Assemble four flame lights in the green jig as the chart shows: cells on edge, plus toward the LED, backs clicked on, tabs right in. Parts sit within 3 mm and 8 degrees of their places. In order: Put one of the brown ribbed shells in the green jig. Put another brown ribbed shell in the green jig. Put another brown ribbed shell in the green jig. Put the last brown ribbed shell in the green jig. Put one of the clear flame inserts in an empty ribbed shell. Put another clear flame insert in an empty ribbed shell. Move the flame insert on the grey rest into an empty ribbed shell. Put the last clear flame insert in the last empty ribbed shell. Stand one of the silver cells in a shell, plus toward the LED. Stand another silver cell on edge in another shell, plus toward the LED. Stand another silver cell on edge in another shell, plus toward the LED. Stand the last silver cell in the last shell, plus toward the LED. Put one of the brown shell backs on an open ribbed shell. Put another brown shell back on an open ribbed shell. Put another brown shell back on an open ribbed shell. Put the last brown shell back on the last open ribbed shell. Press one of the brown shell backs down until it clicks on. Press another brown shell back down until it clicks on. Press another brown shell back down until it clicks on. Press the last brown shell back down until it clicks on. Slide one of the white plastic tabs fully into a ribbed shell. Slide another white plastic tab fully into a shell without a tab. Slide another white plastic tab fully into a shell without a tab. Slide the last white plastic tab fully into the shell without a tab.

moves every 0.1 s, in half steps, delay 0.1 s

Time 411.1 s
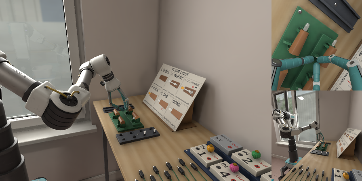C519 R480604483538590520584457533006t500486700i507503699m494503699e436559382

R496488482
hold
hold
R498498500i500501501
Ri498500501m501500500
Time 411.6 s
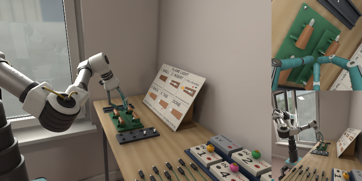C519 R480602479538590520584458533007t500486700i507503699m493504700e436559378

hold
hold
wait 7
R496508517496502501500e504496516
R494520529494502499500
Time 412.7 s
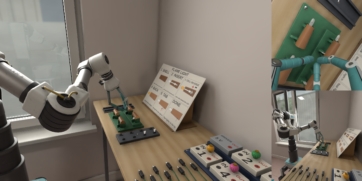C519 R480602479538591520584458533006t500486700i506504700m494504700e436559378

R495528535492502499500
R498530529494502499500
R502520518496502501500
R506512511
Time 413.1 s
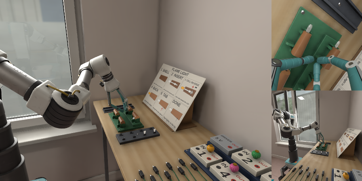C519 R480607484538591516585459534006t500486700i506504700m494504700e436559385

R505504505
hold
Ri500500499
hold
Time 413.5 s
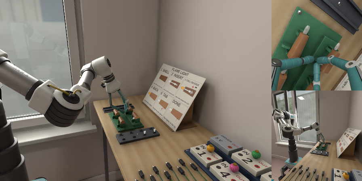C519 R481609485538591515585460534005t500486700i506503700m494504700e436559386

hold
R491484495
R487472490
R489464475
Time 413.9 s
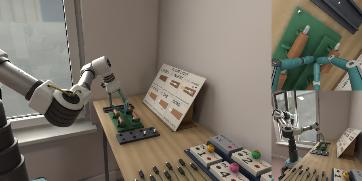C519 R481608485538591515585460534005t500486700i506503699m494504700e436559386

R496466466
R500476472
hold
R497496496
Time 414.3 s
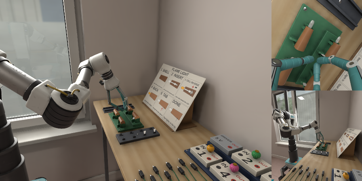C519 R480603480538591515585459534006t500486700i506503699m494504700e437558382

hold
hold
R499480508501494504500t500499500i507504501m493504500
R503464520499486510500
R509454539501472520500i505503500
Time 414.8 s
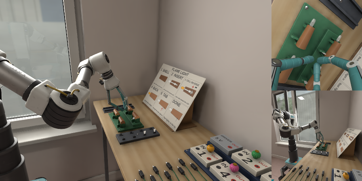C519 R480602480537592515585460534008t500486700i508504699m492505700e437558382

R513456555502460530500
R515470567507450535500
R515488571511446537500
R513514569515448534500
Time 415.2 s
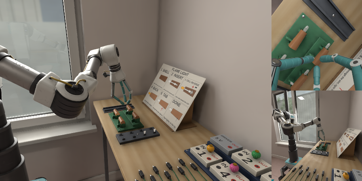C519 R481596488519596522581473552017t500485700i513507699m487508700e442551388

R512536561516452530500
R508550547513464522500
R506548531510476515500
R500532516507486507500
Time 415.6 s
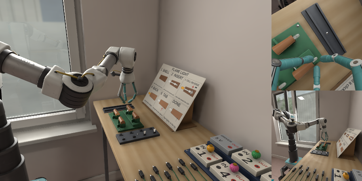C519 R482601500492595531568482572017t500486700i513507699m487508700e443547398

R499516506
hold
hold
hold
